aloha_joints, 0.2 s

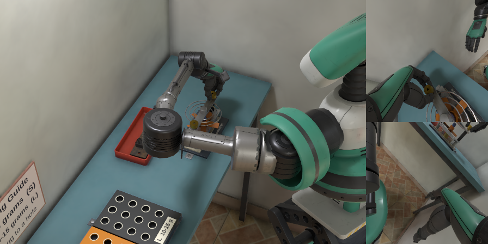R joints -41 43 3 136 43 -45 -24, 262 -199 693, 0 0 -100, 70 71 0, 96, tips 15 -12 123, 21 106 124, 4 106 125, -12 107 122, -28 104 102. L joints 104 50 -99 104 104 -50 -21, 507 82 919, 0 1 -100, -35 93 1, 19, tips 16 -29 124, 24 -63 125, 5 -63 125, -10 -40 58, -21 -40 53. Torso joints 214. Base. Camera -554 938 2123, 59 -41 -70, -57 -82 0
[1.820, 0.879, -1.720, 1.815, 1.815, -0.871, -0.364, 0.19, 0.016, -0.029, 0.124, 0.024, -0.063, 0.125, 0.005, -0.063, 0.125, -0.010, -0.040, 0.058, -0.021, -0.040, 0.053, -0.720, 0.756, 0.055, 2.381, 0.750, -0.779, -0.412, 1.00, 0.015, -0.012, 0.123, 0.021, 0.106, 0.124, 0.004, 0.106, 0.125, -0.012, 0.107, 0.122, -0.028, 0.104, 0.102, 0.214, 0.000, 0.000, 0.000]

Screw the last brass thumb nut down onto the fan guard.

[1.709, 0.771, -1.583, 1.596, 2.060, -1.134, -0.960, 0.04, 0.017, -0.046, 0.119, 0.023, -0.054, 0.123, 0.005, -0.056, 0.122, -0.010, -0.041, 0.057, -0.021, -0.041, 0.052, -0.721, 0.757, 0.057, 2.381, 0.752, -0.779, -0.413, 1.00, 0.015, -0.012, 0.123, 0.021, 0.106, 0.124, 0.004, 0.106, 0.125, -0.013, 0.107, 0.122, -0.028, 0.104, 0.102, 0.214, 0.000, 0.000, 0.000]
